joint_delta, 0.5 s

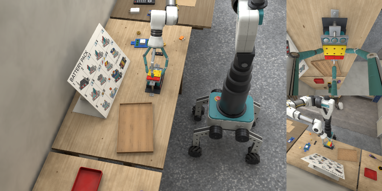R joints 108 19 -107 118 88 -43 -47, 480 201 894, 1 51 -86, -85 46 26, 74, tips 0 -46 199, 39 24 200, -33 19 199. Torso joints 281. Base. Camera 269 1323 2176, 15 -60 -79, -98 -17 -6

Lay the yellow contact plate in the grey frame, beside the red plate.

R500500500500500500500513t500493500i506503500m491505500 B500500500
